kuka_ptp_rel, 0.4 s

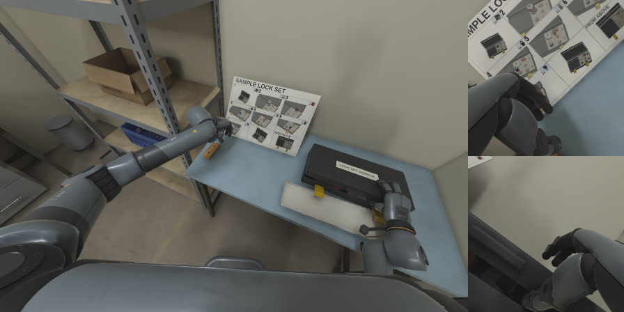R joints -33 8 22 104 -29 9 49, 400 -534 80, 67 -28 -69, 63 -26 73, 61, tips 25 15 127, 28 93 125, 6 93 125, -13 40 66. L joints 44 39 -53 91 41 -50 25, 663 72 98, 7 -4 -100, -84 53 -8, 34, tips 17 -22 123, 26 -72 125, 6 -72 124, -15 -72 121. Torso joints 696. Base. Camera 127 7 644, 61 2 -79, 4 -100 0

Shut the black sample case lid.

R: PTP_REL {A1 -0.67, A2 2.45, A3 1.17, A4 -1.90, A5 1.78, A6 1.60, A7 0.99}
R: GRIP(96.0)
R: SET_thumb({thumb_x -0.2, thumb_y 5.4, thumb_z 2.0})
L: PTP_REL {A1 0.10, A2 -0.08, A3 0.00, A4 -0.09, A5 0.04, A6 -0.04, A7 -0.01}
SET_base({forward -0.3, left 0.0, turn_left 0.02})
